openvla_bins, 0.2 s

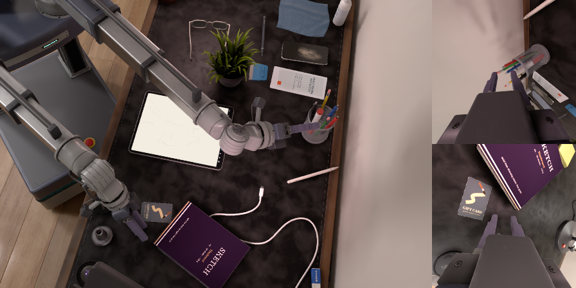R -194 230 1244, 33 66 67, 18 66 -73, 30. L 249 -46 1252, 86 -14 49, -47 11 87, 30. Camera 1274, 4 -42 -91

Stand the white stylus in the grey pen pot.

128 128 128 128 128 128 94 127 134 135 105 121 116 96
